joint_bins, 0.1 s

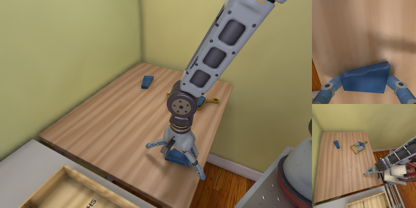R joints -36 23 135 0 23 18, 609 225 26, 0 0 -100, 95 30 0, 126, tips 19 -98 132, 18 104 128, -18 42 150, -18 -42 150. Torso joints 355. Camera 355 519 550, 62 -50 -61, -62 -78 1

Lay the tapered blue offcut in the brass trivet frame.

129 124 127 128 133 127 255 128 128 128 128 128 128 128 128 128 128 128 128 128
